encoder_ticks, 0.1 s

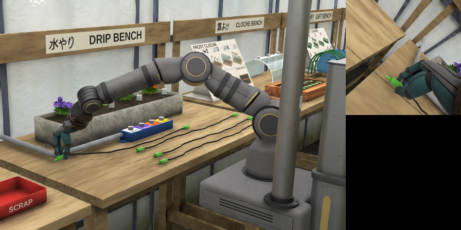R joints -22 53 25 64 -58 46 69, 584 324 52, -1 3 -100, 100 -2 -1, 7, tips 12 29 104, 21 49 106, 5 48 105. Torso joints 497. Base. Camera -544 1264 580, 58 -77 -26, -79 -61 3
1800,2650,2337,2777,1394,2566,2829,7,12,29,104,21,49,106,5,48,105,497,0,0,2048

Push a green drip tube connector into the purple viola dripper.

1801,2647,2339,2776,1398,2571,2824,0,14,48,97,18,39,102,4,40,101,497,0,0,2048
